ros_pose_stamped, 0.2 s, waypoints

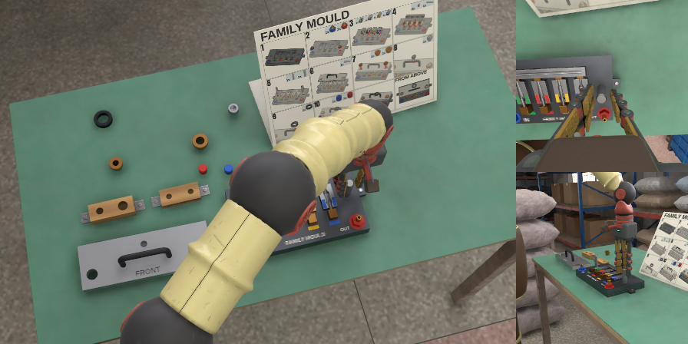R 263 -641 85, 0 0 -100, -34 -94 0, 31. Base. Camera -99 -149 1433, 33 -23 -91, -56 -83 1
pose: {position: {x: 0.2628, y: -0.6410, z: 0.0850}, orientation: {x: -0.985, y: 0.172, z: 0.002, w: 0.002}}
gripper: {position: 0.0314}
base: {forward: 0.0000, left: 0.0000, turn_left: 0.000}

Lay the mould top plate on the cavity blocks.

pose: {position: {x: 0.2624, y: -0.6409, z: 0.0910}, orientation: {x: -0.985, y: 0.173, z: 0.002, w: 0.001}}
base: {forward: 0.0005, left: -0.0006, turn_left: 0.000}
